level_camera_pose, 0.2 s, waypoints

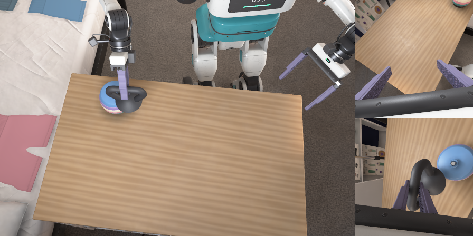R -184 1009 501, 0 83 -56, 5 56 83, 24. L 406 988 501, -49 82 -30, -53 0 85, 128. Camera 1229, 0 93 38, 100 0 0
R454752375500583444505556583024 L601747375451582470447500585128

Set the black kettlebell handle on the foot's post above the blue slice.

R446750383498582443507557582000 L601747376450581469447499585128
